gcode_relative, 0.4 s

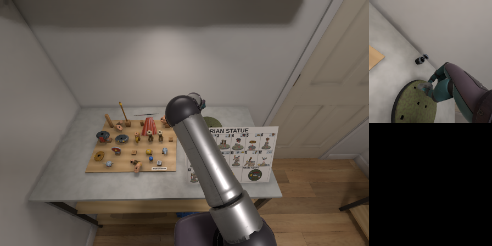R 740 43 101, -2 -26 -97, 100 -8 0, 3, tips 15 34 124, 16 60 125, 7 45 63, -10 43 56, -22 42 51. Base. Camera 22 152 828, 66 -2 -75, -3 -100 0

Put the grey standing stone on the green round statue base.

G91 G1 X0.6 Y-0.2 Z-11.6 A0.0 B0.0 C0.0 S0.0
